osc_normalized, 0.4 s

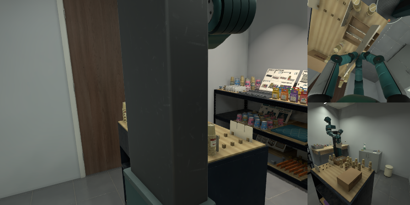R 294 544 415, 7 -1 -100, -99 9 -7, 0, tips 0 -11 153, 6 4 152, -6 4 152. Base. Camera -353 -398 534, 47 85 -22, 87 -49 -5

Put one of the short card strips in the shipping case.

[-0.002, 0.003, -0.222, 0.000, 0.000, 0.000, 1.00, 0.000, 0.000, 0.000, 0.000, 0.000, 0.000, 0.000, 0.000, 0.000, 0.000, 0.000, 0.000]
